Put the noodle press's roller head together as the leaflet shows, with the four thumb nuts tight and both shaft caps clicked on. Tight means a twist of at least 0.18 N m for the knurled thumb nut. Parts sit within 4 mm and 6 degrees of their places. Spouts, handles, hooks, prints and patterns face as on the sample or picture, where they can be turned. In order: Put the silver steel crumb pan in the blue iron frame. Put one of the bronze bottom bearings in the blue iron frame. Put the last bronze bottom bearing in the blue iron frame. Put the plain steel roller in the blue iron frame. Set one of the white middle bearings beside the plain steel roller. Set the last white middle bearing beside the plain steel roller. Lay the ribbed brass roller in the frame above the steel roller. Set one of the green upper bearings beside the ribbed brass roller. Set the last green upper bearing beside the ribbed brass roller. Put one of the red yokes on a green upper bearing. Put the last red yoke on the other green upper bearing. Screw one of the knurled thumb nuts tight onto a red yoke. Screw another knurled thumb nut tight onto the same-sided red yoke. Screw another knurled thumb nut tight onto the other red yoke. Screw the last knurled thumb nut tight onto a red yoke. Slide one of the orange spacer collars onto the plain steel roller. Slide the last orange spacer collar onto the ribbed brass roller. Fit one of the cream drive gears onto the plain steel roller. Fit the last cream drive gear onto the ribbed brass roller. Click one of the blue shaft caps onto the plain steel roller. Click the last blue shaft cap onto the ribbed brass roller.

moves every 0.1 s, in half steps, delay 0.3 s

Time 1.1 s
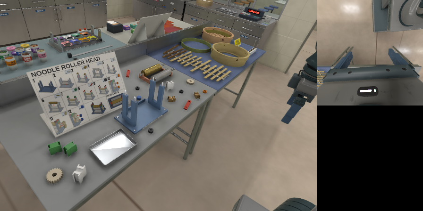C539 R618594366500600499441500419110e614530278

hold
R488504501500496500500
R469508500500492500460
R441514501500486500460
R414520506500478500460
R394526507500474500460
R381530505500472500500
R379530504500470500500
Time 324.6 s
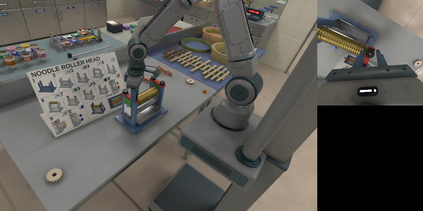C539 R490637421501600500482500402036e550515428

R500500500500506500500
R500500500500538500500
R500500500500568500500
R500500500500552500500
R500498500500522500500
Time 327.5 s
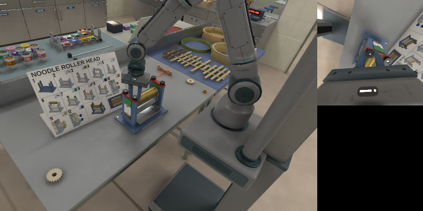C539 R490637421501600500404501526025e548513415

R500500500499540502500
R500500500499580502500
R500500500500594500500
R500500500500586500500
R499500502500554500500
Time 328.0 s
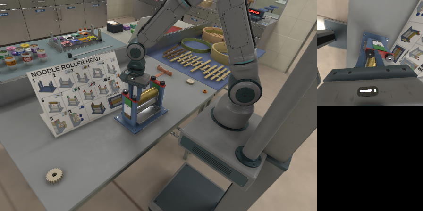C539 R490637421501600500415500552026e548512412

R501500503500522500500
hold
hold
R500500500500500500511
hold
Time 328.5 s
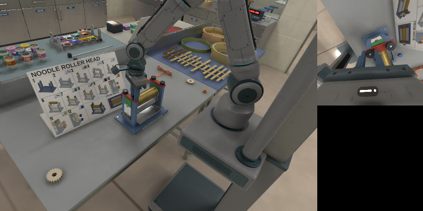C539 R490637421501600500450500587025e547512409

hold
hold
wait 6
R502502501500454500500
R502502501500408500500e503502529
R501500503500392500500
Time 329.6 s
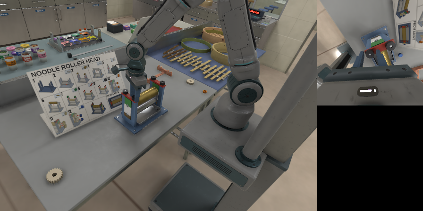C539 R490637421501600500450500587036e547512409

R499498502500392500500
R498500499500392500500
R500500500500390500500
R500500500500390500500
R500500500500390500500e505504534
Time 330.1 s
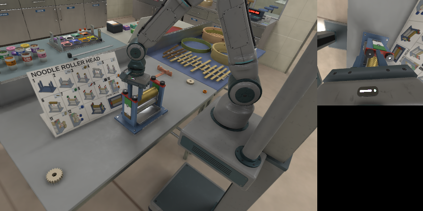C539 R490637421501600500402501520036e548513416

R500500500500392500500
R500500500500392500500
R501500498500390500500
R502500501500390500500
R502500501500392500500
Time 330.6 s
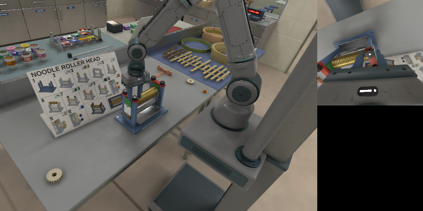C539 R490637421501600500426501433036e549514423

R500500500500392500500e503512542
R500500500501390498500
R499500502501390498500
R500500500500392500500
R500500500500392500500
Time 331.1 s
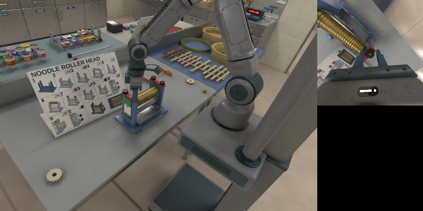C539 R490637421500600500520500402036e550516432

R500500500500390500500
R500500500500390500500e506526550
R500500500498390499500
R502500501498392499500
R500500500500392500500
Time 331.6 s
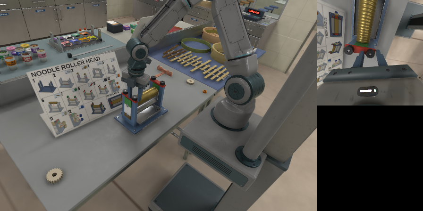C539 R490637421501600501595500468036e551520443

R501500498500390500500
R500500500500390500500
R499500502500392500500
R500500500500392500500e500542545
R501500498500390500500
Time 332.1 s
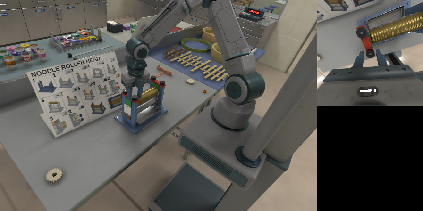C539 R490637421501600500576499565036e553528456

R502502501500390500500
R500500500500398500500
R500500500500438500500
R500500500500478500500
hold
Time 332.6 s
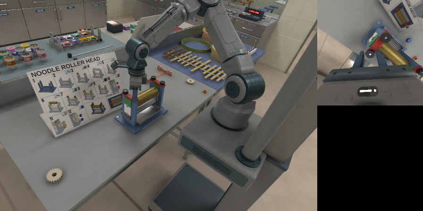C539 R490637421501600501482500598036e553539467

R501500498500500500479
R500500500
hold
hold
R500500500500508500500
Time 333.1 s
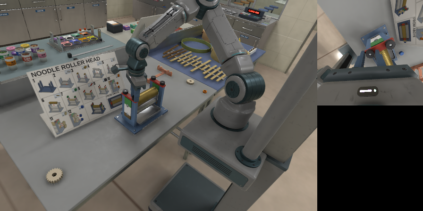C539 R490637421500600501455500589025e553542469

R500500500500540500500e499490493
R500500500500574500500
R500500500500590500500
R500500500500588500500
R500500500500556500500
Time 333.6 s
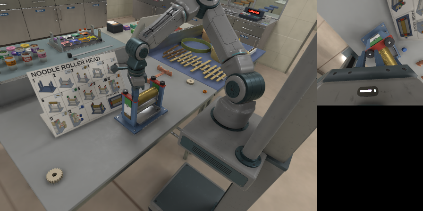C539 R490637421501600500474500597025e553541469

R500500500500520500500
hold
hold
R500500500500540500500
R500500500500578500500
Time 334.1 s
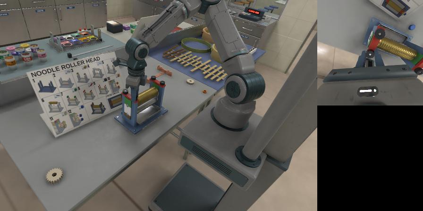C539 R490638421501600500523500597025e553535463

R500500500502594501500e501470467
R500500500502588501500
R500498500500554500500
R500498500500522500500
hold
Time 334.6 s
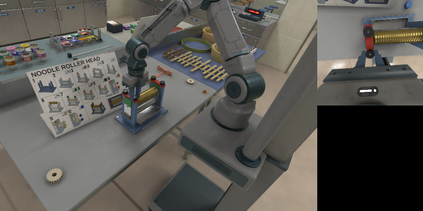C539 R490638421501600500570499571025e553530458

hold
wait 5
R500498500500540500500
R500498500500578500500
R500498500500592500500
R498498499500586500500
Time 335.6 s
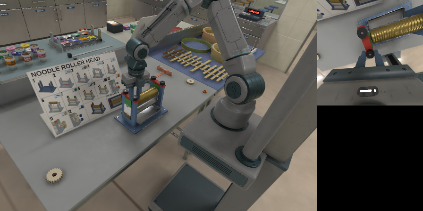C539 R490638421501600500580499559025e552528456

R498498499500556500500
R498498499500522500500
hold
hold
R498498499500540500500
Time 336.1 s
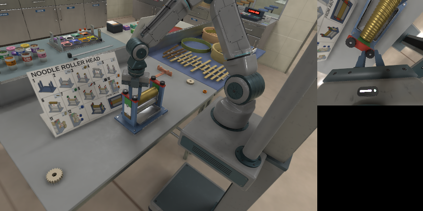C539 R490638421501600500600499496025e552522447

R498498499500578500500
R498498499502592501500e498482468
R499498502500588500500
R499498502499556502500
hold
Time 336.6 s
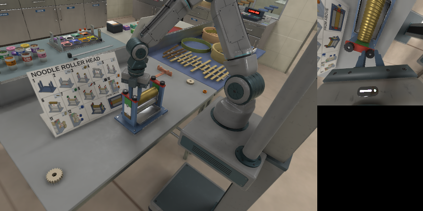C539 R490638421501600500591499459026e551520442

hold
hold
R500498500500540500500
R500498500500578500500
R500498500500592500500
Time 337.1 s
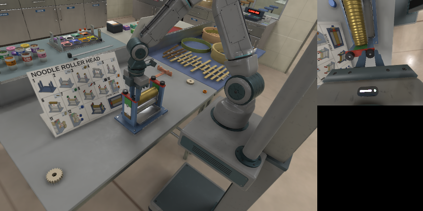C539 R490637421501600500572500431025e551518439

R500498500500588500500
R500498500500556500500
hold
hold
hold
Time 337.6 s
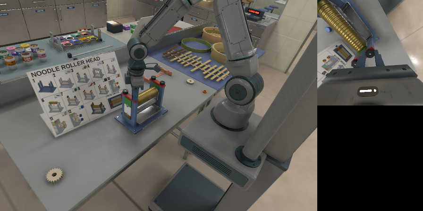C539 R490637421501600500520500402025e550516432

R502500501500540500500
R502500501500580500500
R500500500500594500500
R500500500500586500500
R500498500500554500500
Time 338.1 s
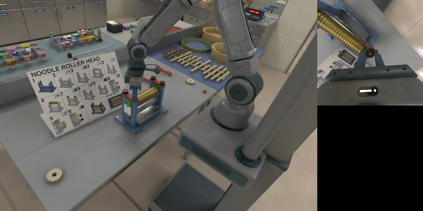C539 R490637421501600500500500400026e550515430

R500498500500522500500
hold
hold
R500500500500538500500
R500500500500578500500
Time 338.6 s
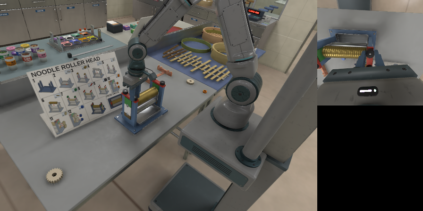C539 R490637421501600500444501417025e549514425

R500500500500592500500e497496479
R500500500500588500500
R500498500500556500500
R500498500500520500500
hold
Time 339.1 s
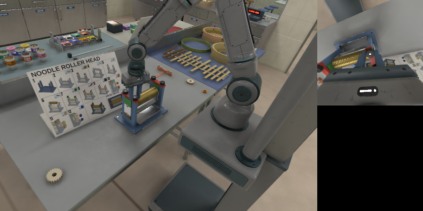C539 R490637421501600500414501449026e549513421

hold
R498500499500540500500
R498500499500578500500
R498498499502594501500
R498498499502588501500
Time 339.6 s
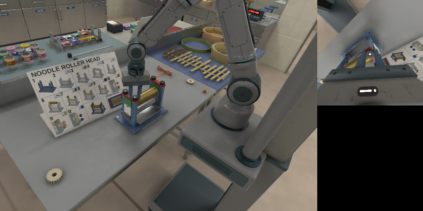C539 R490637421501600500404501472025e548513419

R498500499499556502500
hold
hold
R499500502500502500511
hold
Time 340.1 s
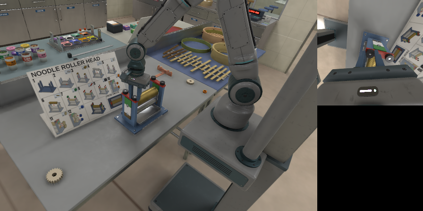C539 R490637421501600500408501538025e548513414

hold
hold
hold
hold
hold
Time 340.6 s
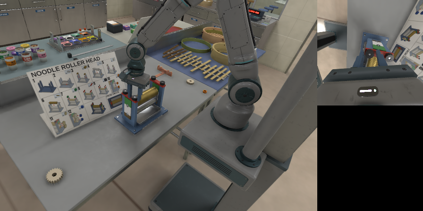C539 R490637421501600500408501540036e548513414

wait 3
R502482501
R504464506501496498521
R514458530503478495500
R527464561501458489500
R539478591500444487500
R547490611498436486500
R550496617497434483500
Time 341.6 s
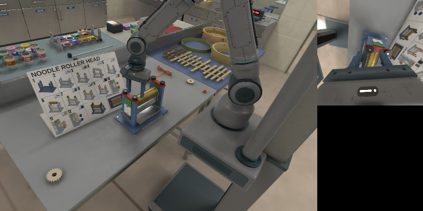C539 R491631424503600501406502534057e552510414

R550496617496434482500e509510554
R551498616494434481500e508514555
R552500618492434480500e505516556
R550504617489434481500
R550510615489436481500
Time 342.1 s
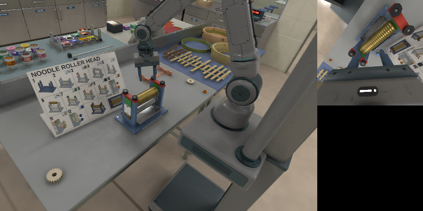C539 R504628452516599503404516476057e556511426

R550520613488436480500
R548534609486436479500
R542558598483438480500
R534580580481438479500
R523602552480438478500
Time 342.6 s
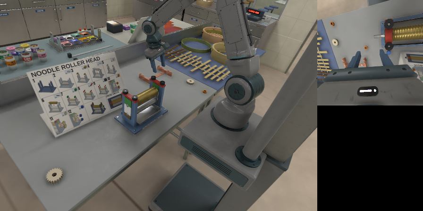C539 R520631487531595507445524420057e556520446

R511616526480440478500
R504614509479444480500
R502600501480452483500e463576542
R503574499486468488500e477558529
R503548499494484495500e484536514
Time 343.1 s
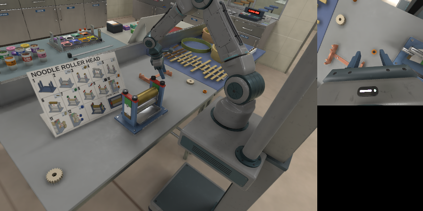C539 R527653502544589509496512401057e549535461

R499522497498494499500e491516504
R498506499500498500500e497504501
hold
R500498500
hold
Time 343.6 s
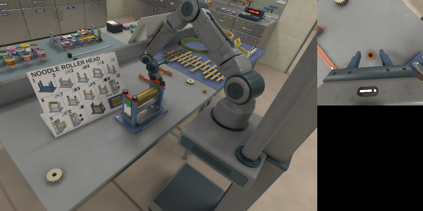C539 R528671502549586511522500403057e543549468

hold
hold
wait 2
R499512502
R499524502
R499534502
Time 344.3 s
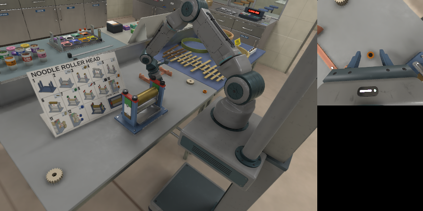C539 R528671502549586511523500403057e543549468

R500538500
R500534500
R498524499
R498512499
hold
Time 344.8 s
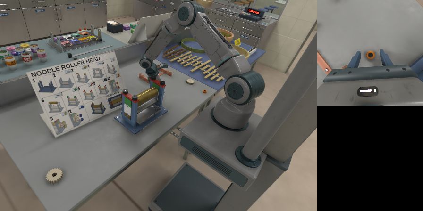C539 R528679503550586511523500403057e540555470

hold
R501500498500500500460
R501500498500500500460
R500500500500500500460
R502500501500500500490
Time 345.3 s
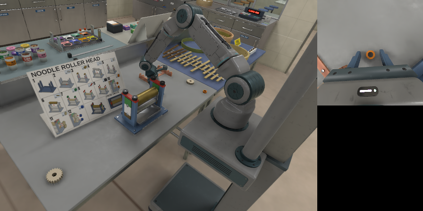C539 R527681503549586511523500403056e539556470

R502500501500500500490
R500500500500500500490
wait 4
R500484500
R501468498494500504500
R499462493477498515500
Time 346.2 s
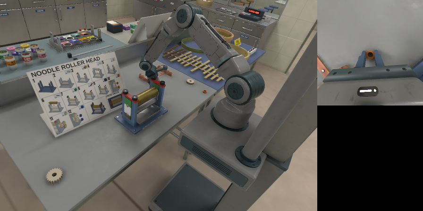C539 R528681502549586511523500403024e539556470

R500464487459494528500
R512472477447492538500
R522478466442492544500
R527484460443492550500e650514562
R530488459446492553500e656534559
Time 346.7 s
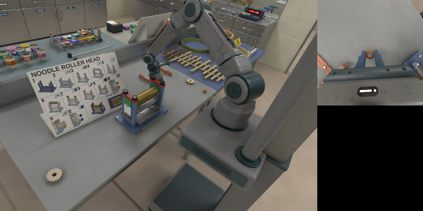C539 R527673500536593494527483405024e557549477

R530488459450492555500e656552550
R526486457451492558500e651570538
R511486456453494561500
R490488457458498562500
R475488461464500558500
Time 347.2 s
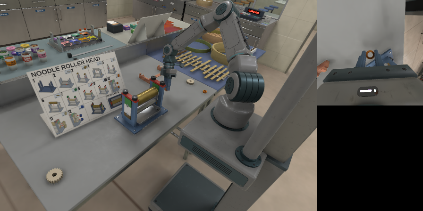C539 R534669490498588453546459421024e589555488

R469490464469502552500
R472494470481502533500
R480498477490502515500
R489498486
R496500496499500502500
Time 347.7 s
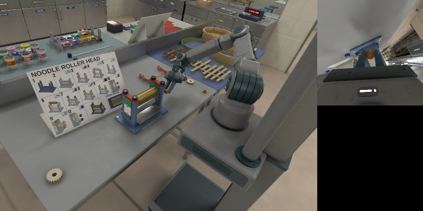C539 R531666479460554426570466437024e618580493

hold
hold
hold
hold
hold
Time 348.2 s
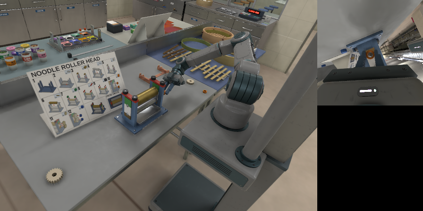C539 R528665476455547424572469438024e619585493

R498500495501500498504
R496502491502498496500
R493502492
R493500492
R494498490
R492500489
R487500487
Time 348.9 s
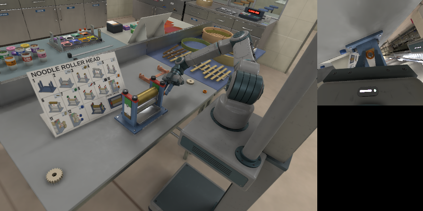C539 R527666474457549424572468439025e617584494

R483500480
R480500474
R477500470
R479500476
R486500484
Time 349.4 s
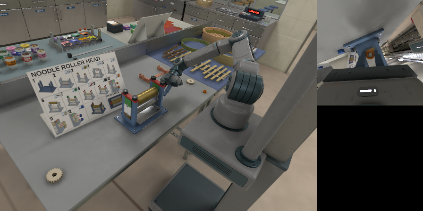C539 R523666470457549424572468439025e615584494

R494500490
R497500496
hold
hold
R500500500502500501512
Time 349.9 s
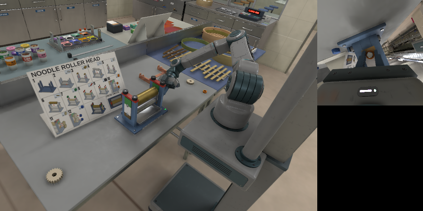C539 R519666465457549424572468438025e613584495

hold
R500500500500500500500
hold
hold
hold
hold
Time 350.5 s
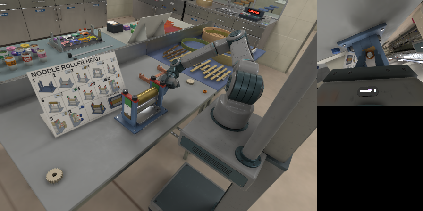C539 R519666465457549424572469438037e613584495

hold
R512500513
R522500527
R532500539
R537500546504500500500
R547502557521496502500
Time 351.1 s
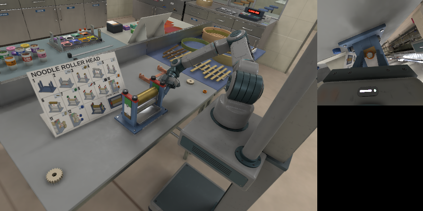C539 R521666467457549424572469438037e614584495

R556504566542494501521
R575500565558490500500
R592494558566484498500
R603496554570482495500e545394447
R605500553569480492500
